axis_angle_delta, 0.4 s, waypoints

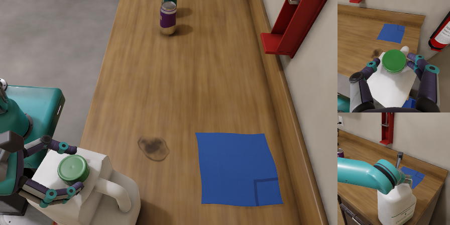R 417 -251 1191, 77 28 -57, 33 -94 -1, 55, tips 0 -35 122, 10 34 123, -10 34 123. Camera 568 -409 1596, 1 58 -82, 100 5 4

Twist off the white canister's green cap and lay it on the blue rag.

position: 0.1 0.0 -0.1; rotation: -0.03 0.01 -1.00 11.8; gripper: 5.5; thumb: 0.0 0.0 0.0; index: 0.0 0.1 0.0; middle: 0.0 0.0 0.0
